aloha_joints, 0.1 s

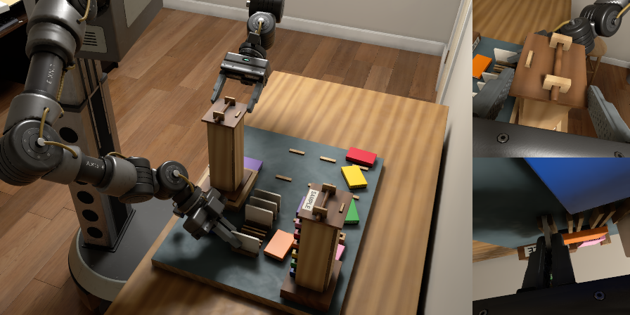R joints 23 73 -71 111 15 -44 82, 498 -483 875, 78 -14 -61, 18 98 0, 4. L joints 87 -1 -101 89 -18 8 -98, 439 -251 1089, -17 -87 -47, -98 19 0, 81. Torso joints 815. Base. Camera 653 -1228 1756, -16 75 -64, 98 21 0
[1.514, -0.013, -1.770, 1.557, -0.307, 0.145, -1.709, 0.74, 0.405, 1.266, -1.237, 1.937, 0.268, -0.762, 1.425, 0.04, 0.815, 0.000, 0.000, 0.000]

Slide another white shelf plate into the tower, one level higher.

[1.513, -0.012, -1.770, 1.557, -0.306, 0.145, -1.709, 0.65, 0.406, 1.272, -1.235, 1.947, 0.264, -0.767, 1.427, 0.00, 0.815, 0.000, 0.000, 0.000]
